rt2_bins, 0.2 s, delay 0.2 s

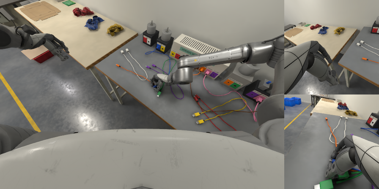R 472 -77 822, -20 35 -91, 87 49 0, 7, tips 17 34 121, 18 68 122, 7 47 78, -11 43 70. L 532 388 1048, 9 -33 -94, -97 -26 0, 13, tips 16 -30 122, 18 -71 124, 6 -47 80, -11 -43 71. Base. Head 0 62. Camera 119 1 1389, 47 0 -88, 0 -100 0

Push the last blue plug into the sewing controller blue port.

0 130 125 127 128 128 128 216 128 125 129 127 130 129 128 128 127 128 128 128 128 128 128 128 128 128 223 128 128 128 128 128 128 128 128 128 128 128 128 128 128 128 128 128
